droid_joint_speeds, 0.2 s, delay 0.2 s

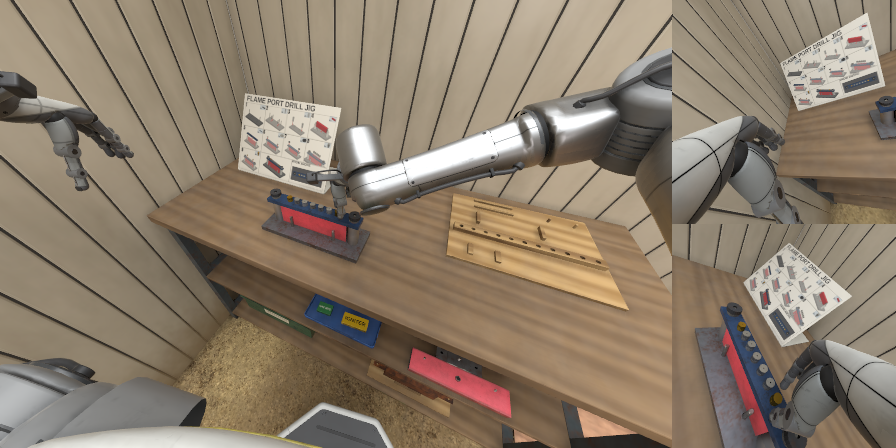R joints 105 31 -96 114 59 -61 95, 582 124 126, -2 0 -100, 92 39 -2, 17, tips 15 27 134, 17 73 136, 7 47 71, -11 45 65. L joints -10 81 49 129 79 -102 46, 415 562 284, 0 0 -100, -94 -35 0, 104, tips 9 10 133, 25 -112 135, 6 -113 135, -11 -113 131. Torso joints 659. Base. Camera 134 23 511, 70 17 -69, 24 -97 0

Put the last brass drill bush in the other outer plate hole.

[0.29, 0.24, 0.22, 0.18, 0.44, -0.12, -0.16, 0.70, 0.000, 0.000, 0.000, 0.000, 0.000, 0.000, 0.000, 0.000, 0.000, 0.000, 0.000, 0.000, 0.00, 0.00, -0.01, 0.00, 0.00, 0.00, 0.00, 0.00, 0.000, 0.000, 0.000, 0.000, 0.000, 0.000, 0.000, 0.000, 0.000, 0.000, 0.000, 0.000, 0.002, 0.000, 0.000, 0.00]
